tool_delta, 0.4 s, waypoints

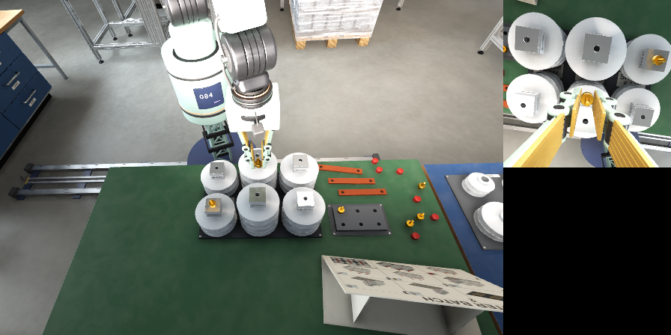R -15 601 447, 2 100 -1, -100 2 0, 21. Base. Camera 852, -5 82 57, 100 6 0

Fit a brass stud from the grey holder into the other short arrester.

R441650524498499500481 B500500500
